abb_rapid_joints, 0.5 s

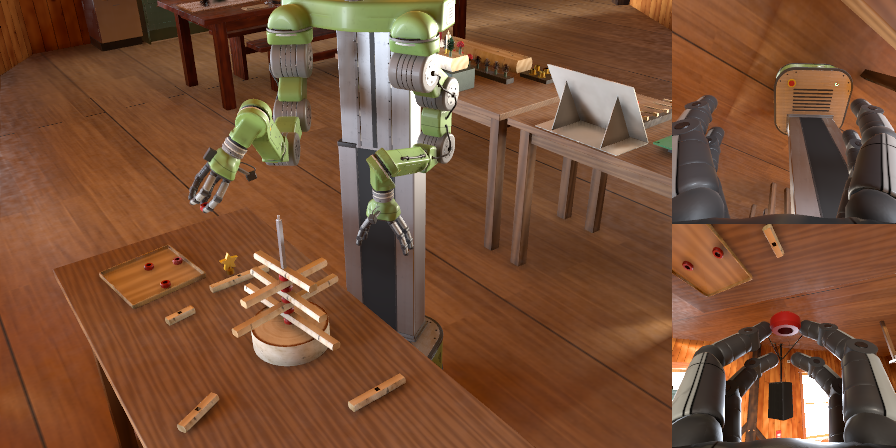R joints -19 20 44 69 88 140 79, 641 -156 354, 45 -45 -77, 71 71 0, 25, tips 18 -19 147, 18 22 147, -18 15 145, -18 -14 145. L joints -8 -52 41 118 128 137 -133, 252 173 90, 0 0 -100, 0 -100 0, 126, tips 18 74 147, 18 -74 147, -18 -74 147, -18 74 147. Torso joints 734. Base. Camera 1846 910 1131, -76 -43 -48, -46 89 -6
T_ROB_R: MoveAbsJ [-19.1,20.4,44.2,69.0,88.3,140.1,79.4], vmax, fine, tool0;
T_ROB_R: g_MoveTo 25.2;
T_ROB_R: Set_thumb [18.1,-18.8,146.6];
T_ROB_R: Set_index [18.4,22.4,146.8];
T_ROB_R: Set_middle [-18.4,14.6,145.3];
T_ROB_R: Set_ring [-18.4,-14.3,145.2];
T_ROB_L: MoveAbsJ [-8.4,-52.3,41.4,118.2,128.3,136.9,-133.3], vmax, fine, tool0;
T_ROB_L: g_MoveTo 126.1;
T_ROB_L: Set_thumb [18.4,74.0,146.6];
T_ROB_L: Set_index [18.4,-74.1,146.5];
T_ROB_L: Set_middle [-18.4,-74.1,146.5];
T_ROB_L: Set_ring [-18.4,74.1,146.5];
Set_torso [734.4];
Set_base [0.0,0.0,0.0];

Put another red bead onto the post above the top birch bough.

T_ROB_R: MoveAbsJ [-30.9,38.7,39.1,52.0,78.5,146.6,84.8], vmax, fine, tool0;
T_ROB_R: g_MoveTo 11.0;
T_ROB_R: Set_thumb [18.1,-16.8,145.6];
T_ROB_R: Set_index [18.4,20.6,146.8];
T_ROB_R: Set_middle [-18.4,17.7,146.2];
T_ROB_R: Set_ring [-18.4,-17.7,146.3];
T_ROB_L: MoveAbsJ [-8.3,-52.3,41.3,118.2,128.3,136.9,-133.4], vmax, fine, tool0;
